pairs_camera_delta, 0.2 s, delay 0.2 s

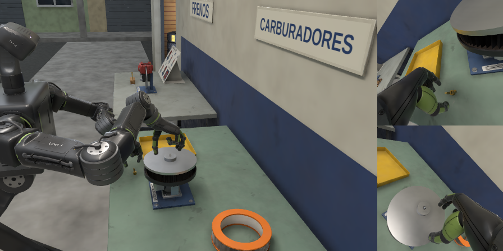R -76 84 1138, -1 92 39, 89 -17 43, 72, tips 15 3 124, 24 90 125, 6 90 125, -10 40 66, -21 39 60. L -245 160 1377, -2 92 39, -76 24 -61, 29, tips 15 -16 124, 15 -77 125, 7 -44 74, -10 -40 66, -22 -39 60. Base. Camera 747, 1 -92 -39

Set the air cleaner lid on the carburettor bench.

R: position x=+0 y=+0 z=+0 rotation rx=-0.1 ry=+0.0 rz=+0.0 grip=-1 thumb thumb_x=+0 thumb_y=+0 thumb_z=+0 index index_x=+0 index_y=+0 index_z=+0 middle middle_x=+0 middle_y=+0 middle_z=+0 ring ring_x=+0 ring_y=+0 ring_z=+0 little little_x=+0 little_y=+0 little_z=+0 | L: position x=+3 y=+12 z=+13 rotation rx=-0.4 ry=+8.1 rz=+3.4 grip=-9 thumb thumb_x=+0 thumb_y=-8 thumb_z=+0 index index_x=+0 index_y=+6 index_z=+0 middle middle_x=+0 middle_y=+0 middle_z=+0 ring ring_x=+0 ring_y=+0 ring_z=+0 little little_x=+0 little_y=+0 little_z=+0 | base forward=+0 left=+0 turn_left=+0.0
